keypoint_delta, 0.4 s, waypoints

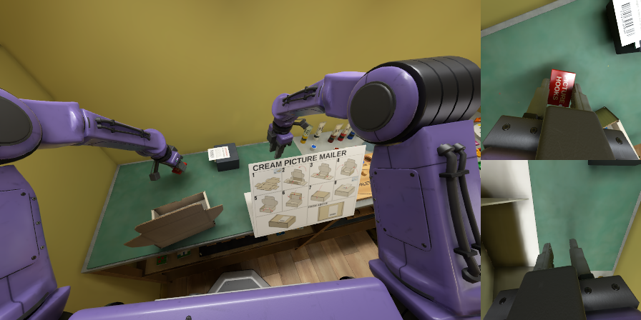R 147 495 458, 0 100 0, -39 -1 92, 30. L -269 554 426, 9 96 28, 95 0 -31, 39. Base. Head -5 50. Camera 1517, 0 77 64, 100 0 0

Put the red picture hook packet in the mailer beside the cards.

R500500500500500500500500500 L465495431510500457548500501 B500500500
